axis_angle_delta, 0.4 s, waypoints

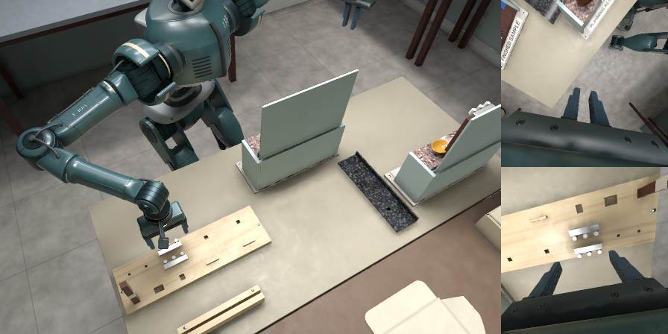R 318 -463 105, 0 0 -100, -42 -91 0, 88. L 398 342 380, 0 -1 -100, -100 0 0, 18. Base. Camera 764 -686 1039, -35 48 -81, 81 59 0

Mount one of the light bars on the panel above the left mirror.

right position: -0.8 -0.6 -5.2; rotation: -0.28 -0.95 0.10 0.2
left position: 0.0 0.0 0.0
base: 0.0 0.0 0.0
